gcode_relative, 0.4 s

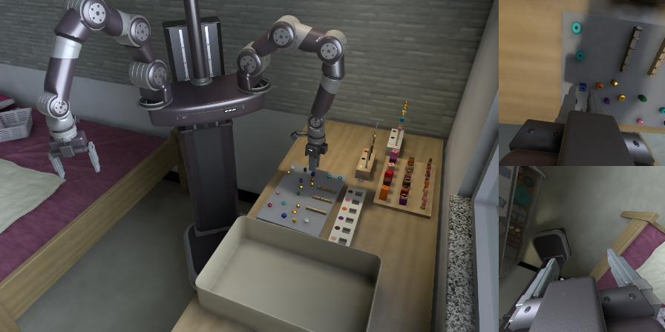R 309 -446 301, 0 0 -100, 0 -100 0, 94. L 212 389 56, 0 0 -100, 70 -71 0, 24. Base. Camera 1321 -139 951, -79 18 -59, 26 97 -4

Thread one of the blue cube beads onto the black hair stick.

T1 G91 G1 X-0.3 Y-0.3 Z0.0
T2 G91 G1 X2.1 Y-0.9 Z-30.6
